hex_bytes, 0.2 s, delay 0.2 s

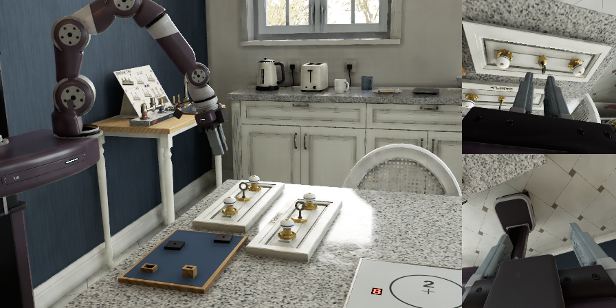R -483 265 956, 0 100 0, -50 0 -86, 94. L -43 370 1583, 25 97 5, 33 -14 93, 20. Base. Camera 551, -1 24 97, 100 3 0

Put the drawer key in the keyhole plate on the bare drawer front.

done
